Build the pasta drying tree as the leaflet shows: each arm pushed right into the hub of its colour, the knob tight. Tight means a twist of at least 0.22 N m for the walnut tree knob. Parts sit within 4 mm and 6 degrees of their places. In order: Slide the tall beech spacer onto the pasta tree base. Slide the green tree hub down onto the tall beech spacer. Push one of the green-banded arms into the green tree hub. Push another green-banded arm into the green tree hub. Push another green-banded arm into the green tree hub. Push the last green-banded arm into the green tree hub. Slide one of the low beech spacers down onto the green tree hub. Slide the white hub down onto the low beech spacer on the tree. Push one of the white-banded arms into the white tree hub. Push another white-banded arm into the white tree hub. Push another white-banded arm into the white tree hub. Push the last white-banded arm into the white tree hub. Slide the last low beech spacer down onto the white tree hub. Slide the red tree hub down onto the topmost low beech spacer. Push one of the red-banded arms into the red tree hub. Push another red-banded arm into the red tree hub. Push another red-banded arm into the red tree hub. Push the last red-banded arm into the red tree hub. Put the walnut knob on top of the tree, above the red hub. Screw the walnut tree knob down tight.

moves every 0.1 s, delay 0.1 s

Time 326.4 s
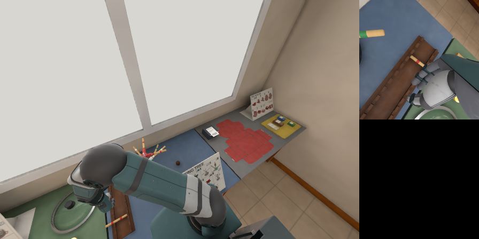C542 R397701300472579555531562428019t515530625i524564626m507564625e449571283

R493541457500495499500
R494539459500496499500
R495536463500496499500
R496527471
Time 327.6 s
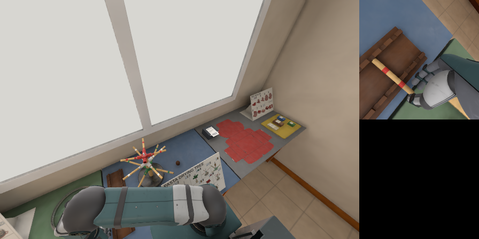C542 R392729276468579552538561430019t515530625i524564626m507564625e439593271

R496514506500501501500
R498508504
hold
hold
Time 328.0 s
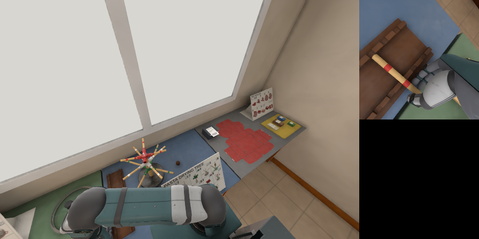C542 R391733277468579553536561430019t515530625i523564625m507564625e438597271

Rt500506500i500495500m500495500
hold
Rt500506500i500494500m500495500
Rt500506500i500494500m500495500
Rt500501500i500499500m500495500
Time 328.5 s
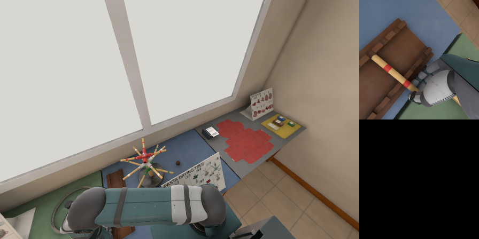C542 R391733277468579553536561430009t515535625i524559626m507559626e438597271

Rt500505498i500497499m500499499
R500498500t501510496i499496498m499498498
R500493500t501514495i499494497m499497497
R500488500t501512496
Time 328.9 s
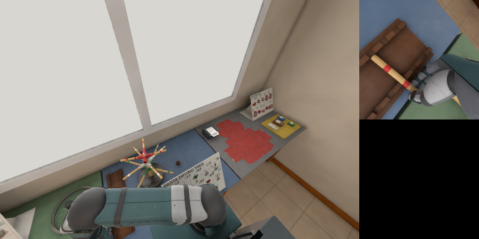C542 R391732277468579553536561430008t515536624i524558626m506559625e438596271

R500487500t501510497m500495498
R500488500
hold
R500497500
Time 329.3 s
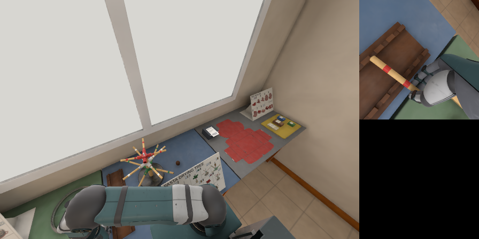C542 R391727277468579552536561430007t515536624i524558625m506559625e439592272

hold
hold
R505493503500514500500
R510486506499527499500
